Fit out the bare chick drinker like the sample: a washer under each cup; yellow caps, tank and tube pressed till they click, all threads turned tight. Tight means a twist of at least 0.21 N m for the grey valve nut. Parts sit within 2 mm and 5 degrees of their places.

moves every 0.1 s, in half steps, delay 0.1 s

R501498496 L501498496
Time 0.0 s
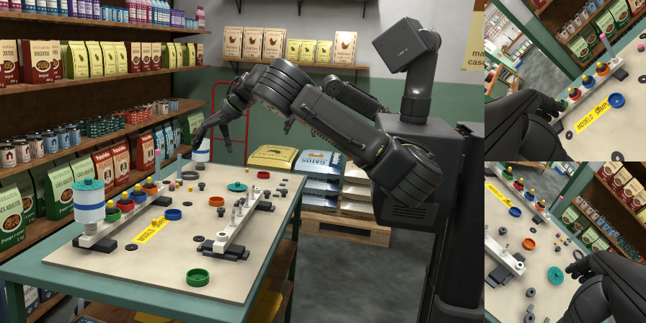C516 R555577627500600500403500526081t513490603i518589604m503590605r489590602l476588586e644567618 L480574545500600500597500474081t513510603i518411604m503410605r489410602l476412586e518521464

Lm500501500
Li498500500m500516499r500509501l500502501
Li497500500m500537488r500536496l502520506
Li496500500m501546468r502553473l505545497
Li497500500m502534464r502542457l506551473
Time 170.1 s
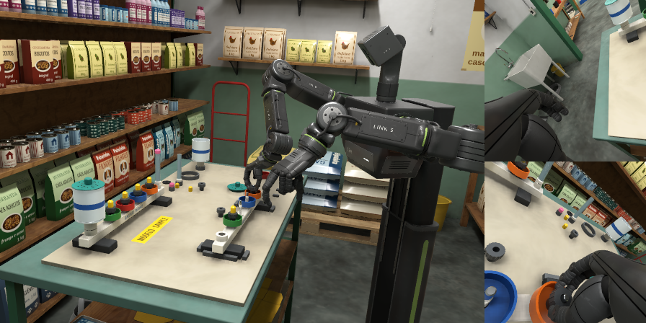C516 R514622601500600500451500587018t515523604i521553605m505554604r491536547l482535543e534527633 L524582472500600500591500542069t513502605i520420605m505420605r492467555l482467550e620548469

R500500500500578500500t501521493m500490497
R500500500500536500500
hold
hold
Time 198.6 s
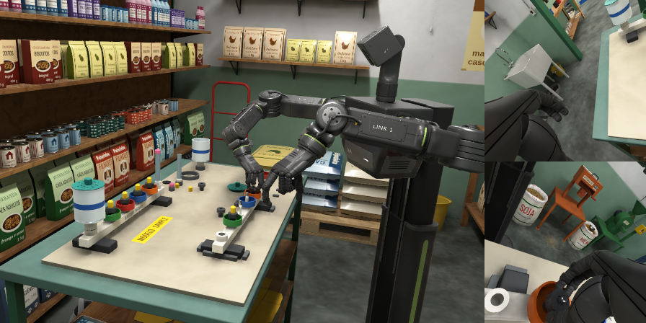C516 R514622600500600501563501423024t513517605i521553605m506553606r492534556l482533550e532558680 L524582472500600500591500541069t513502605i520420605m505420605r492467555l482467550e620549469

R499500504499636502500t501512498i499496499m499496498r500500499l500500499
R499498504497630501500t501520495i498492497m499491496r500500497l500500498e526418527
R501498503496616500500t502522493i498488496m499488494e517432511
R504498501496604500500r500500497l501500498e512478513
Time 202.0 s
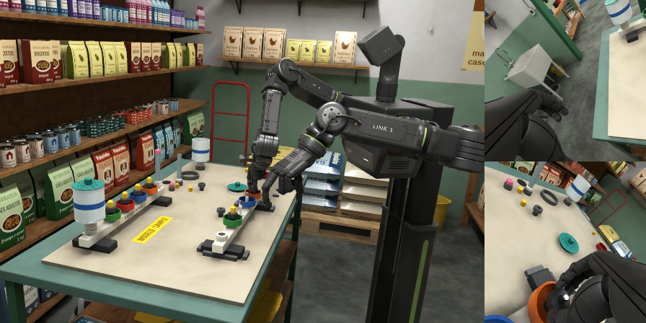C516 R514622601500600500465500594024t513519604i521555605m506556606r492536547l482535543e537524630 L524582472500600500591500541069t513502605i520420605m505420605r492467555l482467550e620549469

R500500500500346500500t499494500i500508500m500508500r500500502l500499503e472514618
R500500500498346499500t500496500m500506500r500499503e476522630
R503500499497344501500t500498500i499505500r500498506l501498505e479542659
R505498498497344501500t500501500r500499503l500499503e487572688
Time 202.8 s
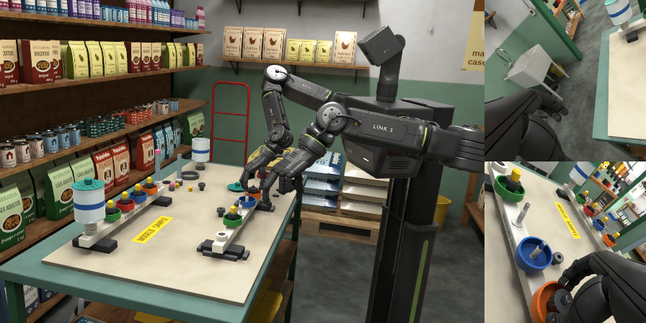C516 R514622600502600501413502452035t513515604i520563605m506563606r492534553l482533548e534542679 L524582472500600500591500541069t513502605i520420605m505420605r492467555l482467550e620548469

R500498504495368502500r500500502l500500501e522486537
R497494501493394502500e510458495
R494494498495416502500l501499501e501500503
R494496498497422503500e497558520
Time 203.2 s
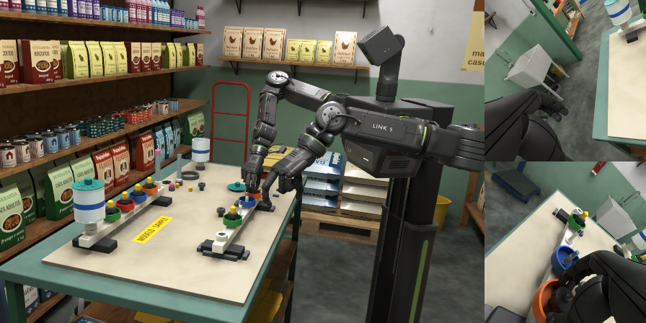C516 R515623601501600502467502406035t513515604i520563605m506563606r492534555l482533549e537539684 L524582472500600500591500541069t513502605i520420605m505420605r492467555l482467550e620548469

R498498499497406501500e491608524
R502498505498382499500
R504498506497360497500
R507496503497352497500e461562429
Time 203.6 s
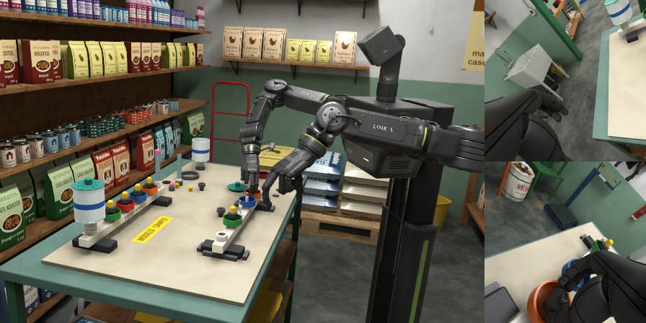C516 R514623601499600502519503402035t513515604i520563605m506563606r492534555l482533550e535555685 L524582472500600500591500541069t513502605i520420605m505420605r492467555l482467550e620548469

R507496498494382498500e465530429
R505496498496428499500
hold
hold
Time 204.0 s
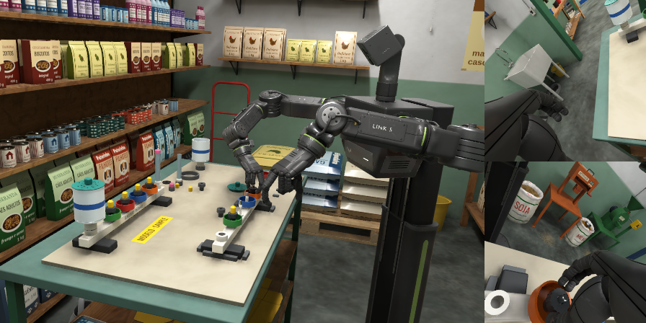C516 R514622600500600500571500430035t513515604i520563605m506563606r492534555l482533550e531559677 L524582472500600500591500541069t513502605i520420605m505420605r492467555l482467550e620548469

hold
hold
Rt500504500i500495500m500495500
Rt500505500m500494500
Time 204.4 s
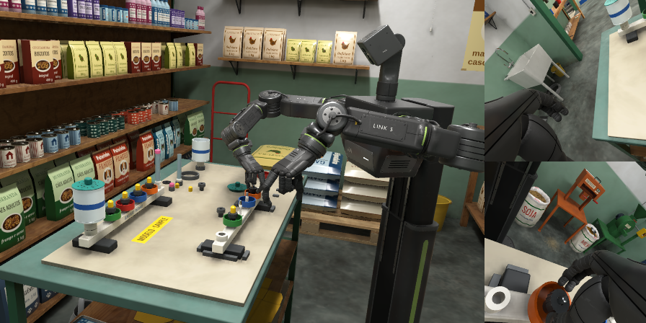C516 R514622600500600500573500432035t513516604i520563605m506563606r492534555l482533550e531559676 L524582472500600500591500541069t513502605i520420605m505420605r492467555l482467550e620548469

R501500503502502501500t500505500i500495500m500494500
Rt500501500i500495500m500494500
Rt500499500i500495500m500494500
R502498501500510500500i500495500m500494500
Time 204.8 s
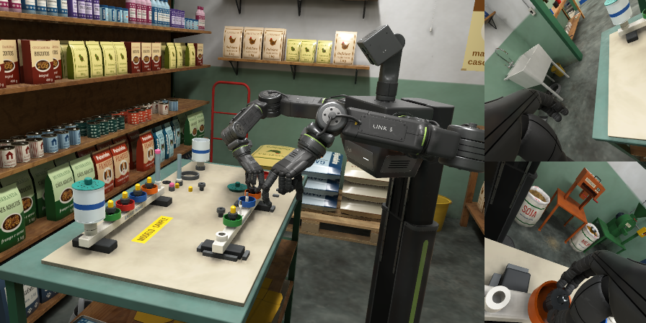C516 R514622600500600501572501431024t513519605i520556606m506556606r492534555l482533550e531559676 L524582472500600500591500541069t513502605i520420605m505420605r492467555l482467550e620548469

R502498501500548500500t500504499i500498499m500497498
R499500502499592502500t501513497i499495498m499494497r500500499l500501499e527478558
R499500504499624502500t502521494i499491497m499491495r500500497l500500498
R500500504497636501500t503523494i499489497m499490496e534432552
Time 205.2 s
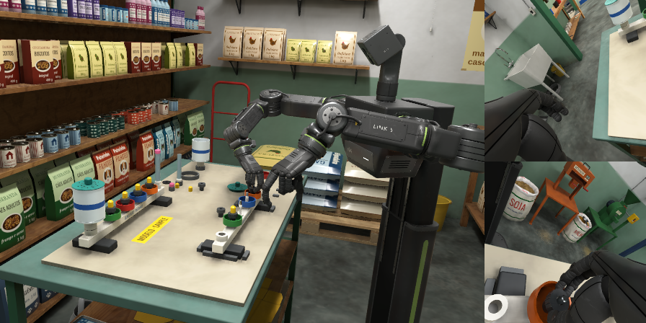C516 R514623600499600502550502413020t511520604i520554605m505553605r492534555l482533549e534556683 L524582472500600500591500541069t513502605i520420605m505420605r492467555l482467550e620548469

R501498503497628501500t504521494i498488496l501500498
R504498501496614500500m500490496r500500498l501500498e517424506
R506498500496600499500r500500498e511476511
R506498500496604499500r500500498l500500498e507540522
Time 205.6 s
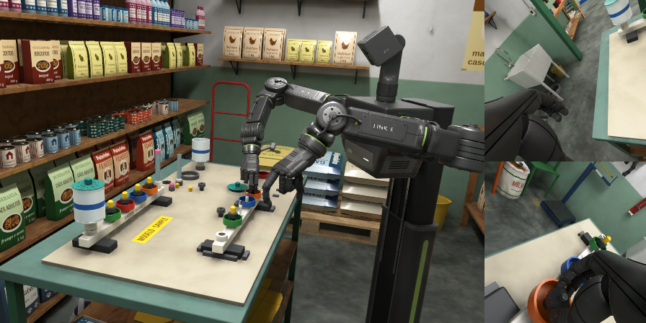C516 R514623600499600502482502402019t511522604i520554605m505553605r492534552l483533547e537545686 L524582472500600500591500541069t513502605i520420605m505420605r492467555l482467550e620548469

R504498501497622501500
R501498503497642503500t508520493r500500498l500500498
R501496503496654505500e465544441
R502496501496658505500e451498400
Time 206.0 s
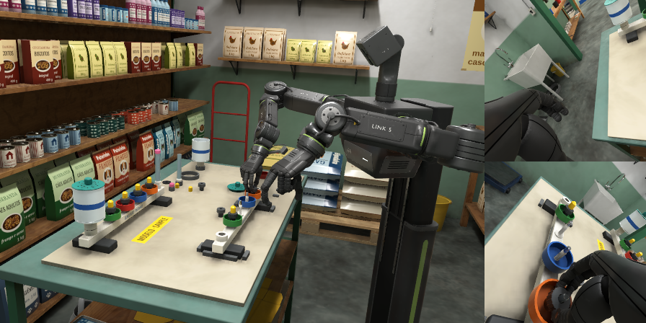C516 R514623601502600502425503434019t510523604i520554605m505554605r492534549l482533545e535554686 L524582472500600500591500541069t513502605i520420605m505420605r492467555l482467550e620549469

R503498499499656504500t507519494i498487496m499488495r499501498l500501499e448436351
R503498499500656504500e463382308
R502496501502656505500e487366289
R501496503504658506500e511380300
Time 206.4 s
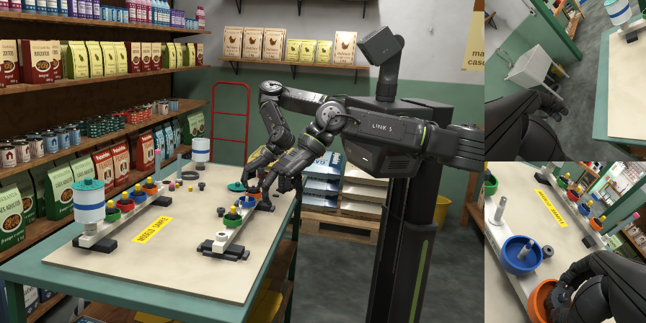C516 R514623601502600499401502514019t511522604i520554605m505553605r491535548l482534544e529541661 L524582472500600500591500541069t513502605i520420605m505420605r492467555l482467550e620549469

R501496503505658504500e525416325
R501496503503658503500m500490496r500501499l500501499e528448354
R499496502501658503500e528470382
R500496500499636502500e523486412
